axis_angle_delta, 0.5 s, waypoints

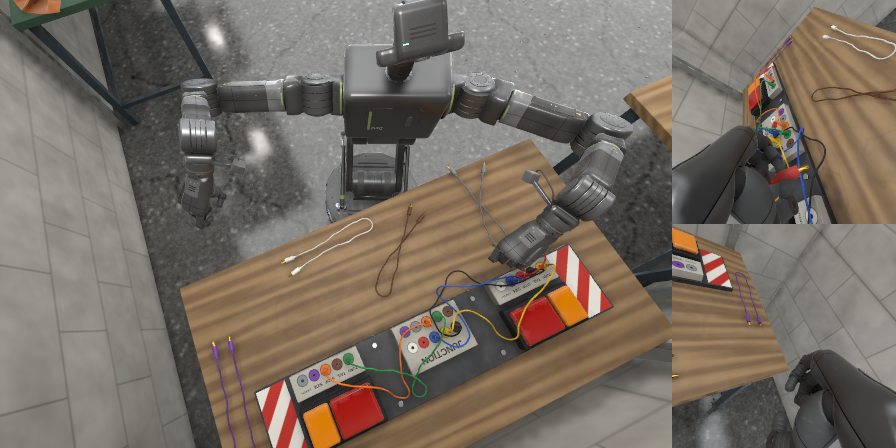R 422 -469 1042, 0 0 -100, 92 -38 0, 15, tips 17 26 107, 17 68 108, 6 43 74, -10 40 66, -22 39 59. L 508 266 1015, 15 10 -98, -55 83 0, 1, tips 19 -35 105, 19 -56 107, 6 -45 62, -10 -43 56, -22 -42 51. Base. Camera 686 -117 1781, -31 -5 -95, -4 100 -4

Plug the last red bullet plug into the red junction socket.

right position: 0.0 0.0 0.0; rotation: 0.02 -1.00 0.06 0.1; gripper: 1.5; thumb: 0.0 -0.1 0.0; index: 0.0 0.0 0.0; middle: 0.0 0.0 0.0; ring: 0.0 0.1 -0.1; little: 0.0 0.0 -0.1
left position: 6.6 -4.9 -0.4; rotation: 0.50 -0.63 0.59 21.9; gripper: 0.0; thumb: 0.4 -2.7 -1.8; index: 0.6 2.5 -2.0; middle: 0.0 0.0 -0.1; ring: 0.0 0.0 0.0; little: 0.0 0.0 0.0
base: 0.0 0.0 0.0
